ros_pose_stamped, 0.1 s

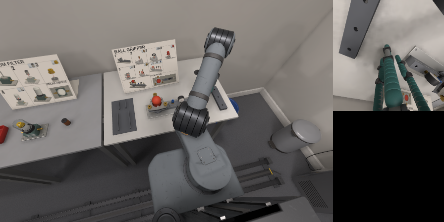R 540 -229 46, 0 -1 -100, -97 26 0, 44. Camera 6 153 843, 51 -12 -85, -23 -97 0
pose: {position: {x: 0.5399, y: -0.2291, z: 0.0456}, orientation: {x: 0.608, y: -0.794, z: 0.001, w: 0.003}}
gripper: {position: 0.0445}

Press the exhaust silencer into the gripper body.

pose: {position: {x: 0.5402, y: -0.2294, z: 0.0455}, orientation: {x: 0.608, y: -0.794, z: 0.003, w: 0.003}}
